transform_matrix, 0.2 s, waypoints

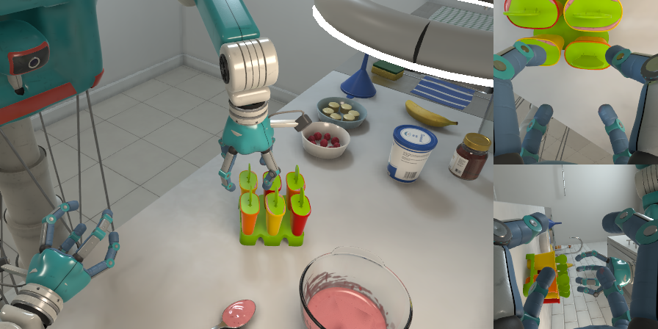R 451 -122 116, -33 93 14, 71 15 68, 64, tips 0 -39 123, 38 0 123, 0 39 123, -39 0 123. L 587 107 149, -2 15 -99, 99 -13 -3, 70, tips 0 42 123, 42 0 124, 0 -42 123, -42 0 123. Camera 889 -396 602, -42 68 -60, 82 56 7
right matrix: -0.616 0.715 -0.330 0.451 -0.325 0.150 0.934 -0.122 0.717 0.683 0.140 0.116; gripper: 0.064; thumb: 0.000 -0.039 0.123; index: 0.038 0.000 0.123; middle: 0.000 0.039 0.123; ring: -0.039 0.000 0.123
left matrix: 0.129 0.992 -0.015 0.587 0.981 -0.125 0.148 0.107 0.145 -0.034 -0.989 0.149; gripper: 0.070; thumb: 0.000 0.042 0.123; index: 0.042 0.000 0.124; middle: 0.000 -0.042 0.123; ring: -0.042 0.000 0.123

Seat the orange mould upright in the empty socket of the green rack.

right matrix: -0.617 0.715 -0.330 0.451 -0.325 0.150 0.934 -0.122 0.717 0.683 0.140 0.116; gripper: 0.065
left matrix: 0.130 0.991 -0.018 0.574 0.981 -0.126 0.148 0.111 0.144 -0.036 -0.989 0.182; gripper: 0.072; middle: 0.000 -0.043 0.123
